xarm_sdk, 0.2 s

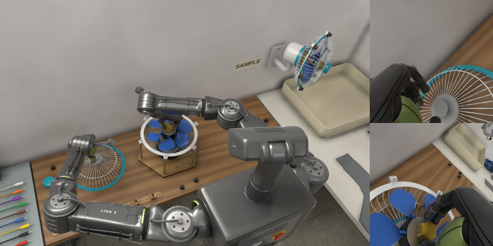R 529 45 181, 1 -1 -100, 14 -99 1, 30, tips 15 23 124, 24 67 125, 6 69 125, -10 43 56, -22 42 51. L 567 363 93, 0 0 -100, -98 22 0, 25, tips 16 -19 107, 16 -75 108, 6 -43 74, -10 -40 66, -21 -39 59. Base. Camera -281 403 1222, 58 -31 -76, -41 -91 6
right.set_servo_cartesian([528.9, 44.7, 181.0, 179.4, -0.4, 8.2])
right.set_gripper_position(265)
right.move_thumb(15.3, 23.2, 124.1)
right.move_index(24.1, 67.4, 125.0)
right.move_middle(5.7, 68.8, 125.2)
right.move_ring(-10.4, 42.5, 55.8)
right.move_little(-22.0, 41.6, 50.7)
left.set_servo_cartesian([566.7, 362.6, 92.5, 179.9, 0.0, -102.5])
left.set_gripper_position(224)
left.move_thumb(16.3, -18.9, 106.6)
left.move_index(16.5, -75.0, 107.7)
left.move_middle(6.2, -43.4, 74.4)
left.move_ring(-10.0, -40.1, 65.8)
left.move_little(-21.4, -39.1, 59.4)
base.move(0.0, 0.0, 0.0)

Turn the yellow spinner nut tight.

right.set_servo_cartesian([528.0, 46.3, 181.0, 179.4, 0.1, 14.7])
right.set_gripper_position(439)
right.move_thumb(14.5, 13.5, 124.0)
right.move_index(23.1, 79.4, 125.0)
right.move_middle(5.9, 76.7, 125.0)
right.move_ring(-10.4, 40.7, 61.5)
right.move_little(-22.0, 39.6, 54.7)
left.set_servo_cartesian([566.7, 362.6, 92.4, 179.9, 0.0, -102.5])
left.set_gripper_position(227)
left.move_thumb(15.9, -18.4, 106.6)
left.move_index(16.5, -75.2, 107.7)
left.move_middle(6.0, -43.5, 74.6)
left.move_ring(-10.1, -40.4, 66.5)
left.move_little(-21.1, -39.1, 60.1)
base.move(0.0, -0.1, 0.0)
